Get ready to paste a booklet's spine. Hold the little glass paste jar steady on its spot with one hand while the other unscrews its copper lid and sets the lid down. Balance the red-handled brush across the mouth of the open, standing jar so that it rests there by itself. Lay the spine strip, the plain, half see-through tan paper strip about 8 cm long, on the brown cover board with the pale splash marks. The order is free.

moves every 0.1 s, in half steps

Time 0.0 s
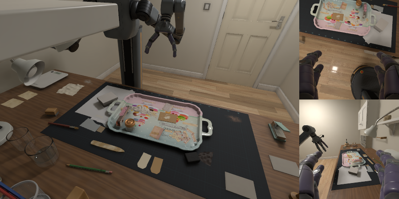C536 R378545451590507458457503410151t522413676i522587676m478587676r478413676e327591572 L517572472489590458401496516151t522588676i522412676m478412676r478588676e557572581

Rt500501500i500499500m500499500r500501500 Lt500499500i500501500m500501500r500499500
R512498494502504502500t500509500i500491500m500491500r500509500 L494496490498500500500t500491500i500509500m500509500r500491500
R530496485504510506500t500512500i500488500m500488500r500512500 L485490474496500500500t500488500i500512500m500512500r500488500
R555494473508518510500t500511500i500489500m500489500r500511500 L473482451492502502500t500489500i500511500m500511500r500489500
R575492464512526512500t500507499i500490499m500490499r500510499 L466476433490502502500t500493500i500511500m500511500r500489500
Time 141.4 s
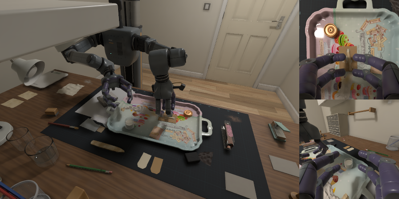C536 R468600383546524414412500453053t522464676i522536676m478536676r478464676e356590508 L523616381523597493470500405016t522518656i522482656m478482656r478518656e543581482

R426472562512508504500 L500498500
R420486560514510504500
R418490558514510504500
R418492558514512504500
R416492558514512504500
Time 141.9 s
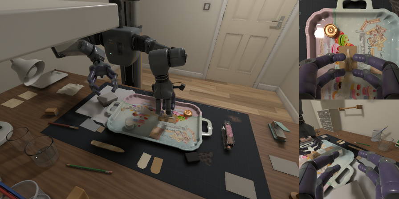C536 R446595399536535413407502462053t522464676i522536676m478536676r478464676e335587517 L523616381523597493470500405016t522518656i522482656m478482656r478518656e543581482

R416492558514512504500
R416492558514512506500
R416492558516512506500
R418492558516510504500
R418492558514510504500
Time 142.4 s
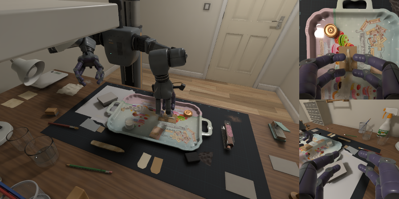C536 R420593417524547415404502473053t522464676i522536676m478536676r478464676e319583529 L523616381523597493470500405016t522518656i522482656m478482656r478518656e543581482

R423494554514512504500
R431494548514510504500e463478543
R445494539512508504500
R457496529508506504500
R469498521506504502500
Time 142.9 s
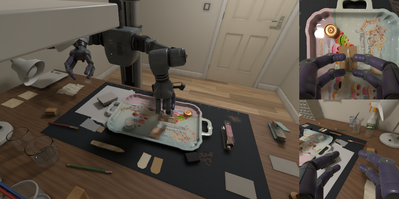C536 R404591428516554418402500481053t522464676i522536676m478536676r478464676e309579540 L523616381523597493470500405016t522518656i522482656m478482656r478518656e543582482

R478500515506504502500
R478498513
R480498513504502500500
R486498512504502500500
R494498506
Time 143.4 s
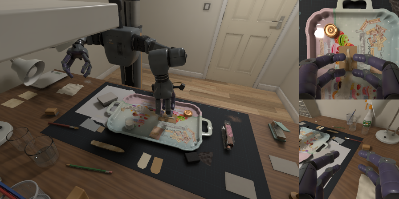C536 R399591431514557419401500483053t522464676i522536676m478536676r478464676e306578544 L523616381523597493470500405016t522518656i522482656m478482656r478518656e543582482

hold
hold
R500500500 Lt500498500i500501500m500501500r500499500
L500504500502498506500t500494500i500505500m500505500r500495500
L500510500504494512500
L498514498504490518500t500496500i500505500m500505500r500495500
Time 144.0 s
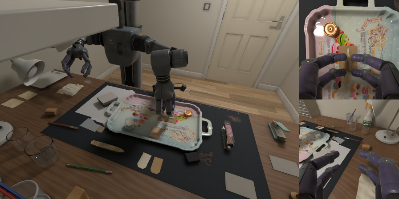C536 R399591431514557419401500483053t522464676i522536676m478536676r478464676e306578544 L523617381519598495472500404007t522513656i522486656m478485656r478514656e543582482

L498516498503488522500t500497500i500505500m500505500r500495500
L500514498503488520500t500497500i500505500m500505500r500495500
L500512500504490516500t500497500i500505500m500505500r500495500
L500508500504494512500t500496500i500504500m500505500r500495500
L500506500502496506500t500500499i500502499m500502499r500498499
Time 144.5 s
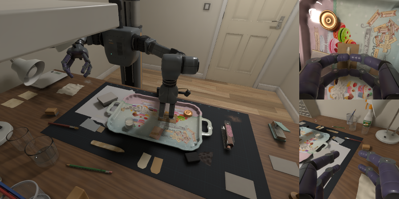C536 R399591431514557419401500483053t522464676i522536676m478536676r478464676e306578544 L522621381503600500481500402000t522508656i522492656m478492656r478508657e542584481

L500506500500498504500t500498499i500504498m500503498r500496498
L500508500500498504500m500504498
L500510500
L500512500
L500512500
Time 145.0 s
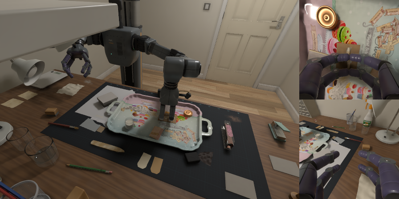C536 R399591431514557419401500483053t522464676i522536676m478536676r478464676e306578544 L522624381500600500483500401000t522508656i522493656m478492656r478508656e543585482

L500512500
L500512500m500503498r500497498
L500512500
Lt500495497i500508496m500507496r500492496
Lt500492494i500512492m500512492r500487492
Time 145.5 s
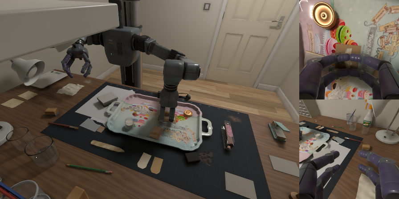C536 R399591431514557419401500483053t522464676i522536676m478536676r478464676e306578544 L522626381500600500483500401000t522508656i522493656m478493655r478507656e543586482

Lt500491494i500514491m500514491r500486491
hold
Lt500492495i500513492m500513493r500487492
Lt500496497i500508495m500508495r500492495
Lt500503499i500498499m500498499r500502499
Lt500508501i500491501m500492501r500509501
Lt500507501i500490501m500491501r500509501
Lt500505501i500493501r500508501
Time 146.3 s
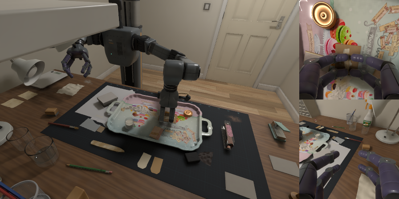C536 R399591431514557419401500483053t522464676i522536676m478536676r478464676e306578544 L522626381500600500483500401007t522514655i522487655m478487655r478513655e543586482

Lt500503501i500496501r500506501
Lt500502501i500497501
hold
Lt500502500
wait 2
Lt500499500r500499500
Li500501500m500501500
Lt500497499i500504498m500504498r500496498
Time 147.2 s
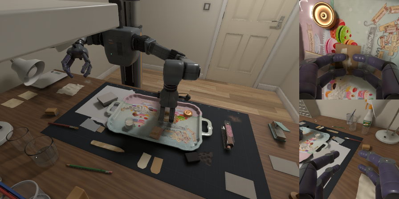C536 R399591431514557419401500483053t522464676i522536676m478536676r478464676e306578544 L522626381500600500483500401014t522516656i522484656m478484656r478517656e543586482

Lt500495497i500508496m500507496r500493496
Lm500507496r500493496
Lt500502501i500497502m500497502r500502502
hold
hold
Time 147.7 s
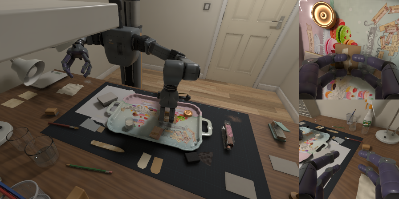C536 R399591431514557419401500483053t522464676i522536676m478536676r478464676e306578544 L522627381500600500483500401011t522515655i522486655m478486655r478515655e543586482

Lt500501501
Li500498501
L500498500
L500486500
L500474502
L498470502
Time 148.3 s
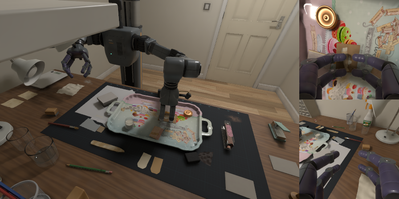C536 R399591431514557419401500483053t522464676i522536676m478536676r478464676e306578544 L522623381500600500483500401013t522516656i522484656m478485656r478516656e543585482

L498474502
L500476500
L502478500
L500478500
L500478500
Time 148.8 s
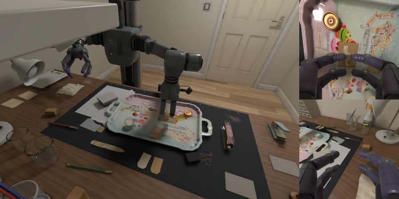C536 R399591431514557419401500483053t522464676i522536676m478536676r478464676e306578544 L522616381500600500483500401013t522516656i522484656m478485656r478516656e542582481

hold
L498496500
hold
hold
L512480496t500504500i500496500m500495500r500504500
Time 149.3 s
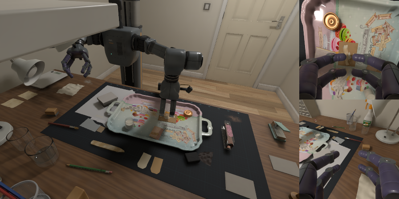C536 R399591431514557419401500483053t522464676i522536676m478536676r478464676e306578544 L522615381500600500483500401013t522516656i522484656m478485656r478516656e541582480

L524462491500502500500t500513501i500488500m500487500r500512500
L538452487494510498500t500516501i500485500m500484500r500516500
L549454481488520494500
L547468481484526490500
L538486483484528488500
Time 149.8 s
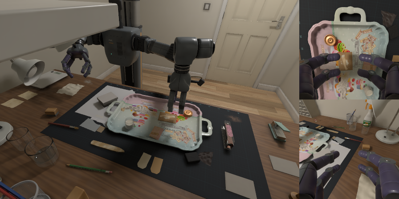C536 R399591431514557419401500483053t522464676i522536676m478536676r478464676e306578544 L533605376505599491467493406046t522533657i522468656m478468656r478532656e541577480

L536494485482530488500t500500499
L536496485482530490500
L536496485482530490500
L536496485482530490500
L536496485482530490500
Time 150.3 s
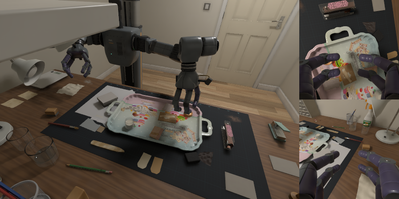C536 R399591431514557419401500483053t522464676i522536676m478536676r478464676e306578544 L543604371510596473441484421046t522533656i522468656m478468656r478533656e549578487

L536494485482532490500
L536494485480532489500
L538494485480530489500
L538494485482530490500
L536496485482530490500
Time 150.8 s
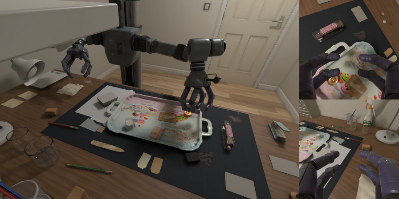C536 R399591431514557419401500483053t522464676i522536676m478536676r478464676e306578544 L553602367509590457420480443046t522533656i522468656m478468656r478533656e556580495

L536496485482530490500
L538496485482530490500
L540496485482530490500
L538496485482530490500
L538494483480530491500
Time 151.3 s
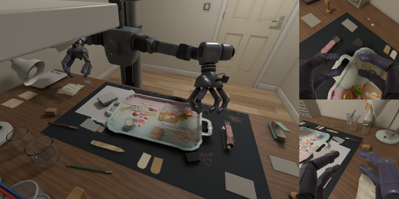C536 R399591431514557419401500483053t522464676i522536676m478536676r478464676e306578544 L564601361502580440405483474046t522533656i522468656m478468656r478533656e562581502

L538496485482530492500
L538496485482532490500
L538496483480532489500
L540496483480530489500
L538496483482530490500
